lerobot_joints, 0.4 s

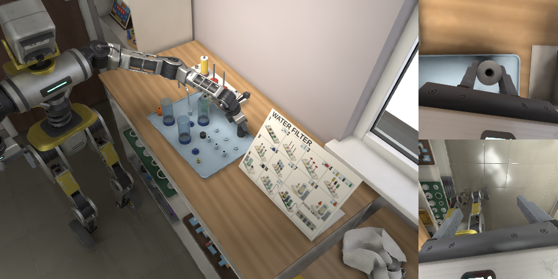R joints -12 112 32 132 -61 89 -129, 288 -283 298, 0 0 -100, 0 -100 0, 110. L joints 61 49 -57 50 -134 75 67, 555 556 78, 17 39 -90, 92 -39 0, 39. Torso joints 453. Base. Camera 1129 -305 1111, -45 50 -74, 74 67 0
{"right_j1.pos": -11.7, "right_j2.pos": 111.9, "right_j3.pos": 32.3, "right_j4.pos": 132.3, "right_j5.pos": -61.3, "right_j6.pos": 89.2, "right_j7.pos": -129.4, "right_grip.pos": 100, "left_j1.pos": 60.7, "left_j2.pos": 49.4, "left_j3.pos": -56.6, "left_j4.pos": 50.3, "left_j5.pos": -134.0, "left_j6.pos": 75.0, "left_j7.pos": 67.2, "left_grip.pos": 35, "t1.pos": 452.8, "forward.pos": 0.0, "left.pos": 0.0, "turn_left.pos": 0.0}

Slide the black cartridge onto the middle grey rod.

{"right_j1.pos": -11.7, "right_j2.pos": 111.8, "right_j3.pos": 32.3, "right_j4.pos": 132.4, "right_j5.pos": -61.3, "right_j6.pos": 89.2, "right_j7.pos": -129.3, "right_grip.pos": 100, "left_j1.pos": 62.1, "left_j2.pos": 54.3, "left_j3.pos": -55.5, "left_j4.pos": 57.7, "left_j5.pos": -132.5, "left_j6.pos": 80.3, "left_j7.pos": 67.4, "left_grip.pos": 26, "t1.pos": 452.8, "forward.pos": 0.0, "left.pos": 0.0, "turn_left.pos": 0.0}
